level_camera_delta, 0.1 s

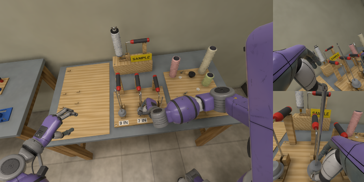R -11 757 369, -46 88 11, 24 0 97, 23, tips 15 20 124, 15 71 126, 6 45 63, -10 42 56. L -299 549 215, 31 81 50, -20 57 -79, 51, tips 15 -14 124, 24 -80 125, 6 -79 125, -10 -40 66. Base. Camera 861, -5 84 55, 100 6 0

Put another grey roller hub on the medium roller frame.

R504467497500503500509t500492500i500508500m500499504r500499504 L500500500t500500500r500500500 B500500500
